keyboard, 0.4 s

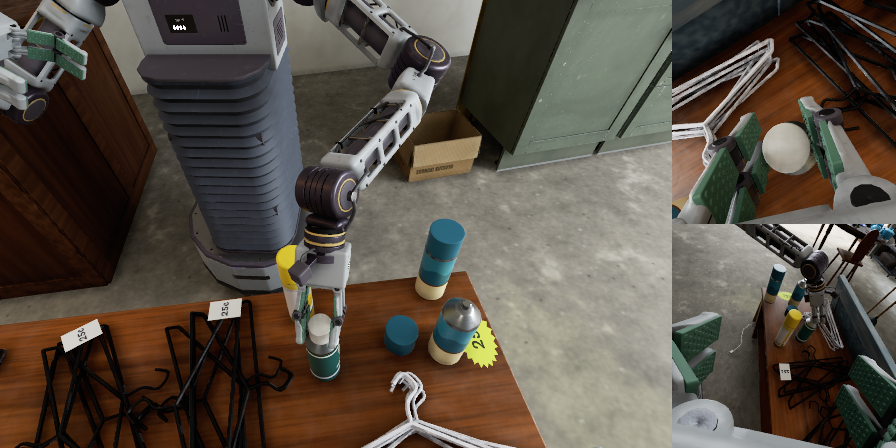R -447 238 541, 82 54 -20, -18 -9 -98, 112. L -41 542 266, -9 84 -54, -99 0 16, 40. Camera 730, -2 73 68, 100 2 0

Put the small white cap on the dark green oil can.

L> d1 z14
